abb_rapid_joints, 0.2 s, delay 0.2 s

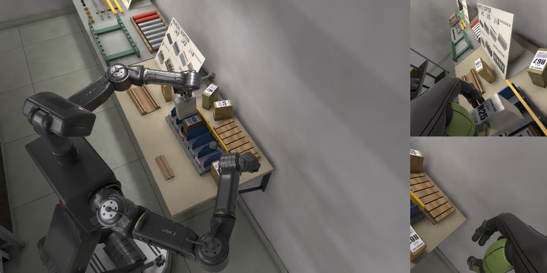R joints 108 69 -106 108 -109 60 -135, 521 -322 263, 2 1 -100, 100 1 2, 26, tips 15 26 125, 24 67 125, 6 67 125, -10 40 66, -22 39 59. L joints 98 7 -100 55 70 -108 119, 608 139 256, -1 1 -100, -23 -97 -1, 31, tips 15 -23 124, 24 -69 125, 7 -69 125, -10 -43 56, -22 -42 51. Torso joints 443. Base. Camera -17 -668 1326, 41 43 -81, 74 -67 1
T_ROB_R: MoveAbsJ [108.4,68.5,-105.6,108.4,-109.1,60.1,-134.6], vmax, fine, tool0;
T_ROB_R: g_MoveTo 25.8;
T_ROB_R: Set_thumb [15.0,26.2,124.5];
T_ROB_R: Set_index [24.0,67.0,125.4];
T_ROB_R: Set_middle [6.4,67.0,124.9];
T_ROB_R: Set_ring [-9.7,40.2,66.0];
T_ROB_R: Set_little [-21.5,39.1,59.3];
T_ROB_L: MoveAbsJ [98.1,7.5,-100.2,55.5,70.1,-107.7,119.2], vmax, fine, tool0;
T_ROB_L: g_MoveTo 31.0;
T_ROB_L: Set_thumb [15.2,-22.9,124.0];
T_ROB_L: Set_index [23.6,-68.8,125.0];
T_ROB_L: Set_middle [6.9,-68.9,124.6];
T_ROB_L: Set_ring [-9.9,-43.0,55.6];
T_ROB_L: Set_little [-21.8,-41.7,50.6];
Set_torso [443.2];
Set_base [0.0,0.0,0.0];

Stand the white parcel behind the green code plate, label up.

T_ROB_R: MoveAbsJ [108.3,68.5,-105.7,108.3,-109.1,60.1,-134.6], vmax, fine, tool0;
T_ROB_R: g_MoveTo 25.7;
T_ROB_R: Set_thumb [15.0,25.7,124.4];
T_ROB_R: Set_index [24.0,67.8,125.4];
T_ROB_R: Set_middle [6.5,67.0,124.9];
T_ROB_R: Set_ring [-9.8,40.2,65.6];
T_ROB_R: Set_little [-21.4,39.1,59.4];
T_ROB_L: MoveAbsJ [94.5,5.9,-101.2,51.8,68.2,-105.7,118.1], vmax, fine, tool0;
T_ROB_L: g_MoveTo 16.5;
T_ROB_L: Set_thumb [16.1,-36.1,120.9];
T_ROB_L: Set_index [22.8,-63.0,123.6];
T_ROB_L: Set_middle [6.5,-63.1,122.7];
T_ROB_L: Set_ring [-10.2,-42.5,55.8];
T_ROB_L: Set_little [-21.2,-40.9,51.1];
Set_base [0.3,-0.1,0.0];
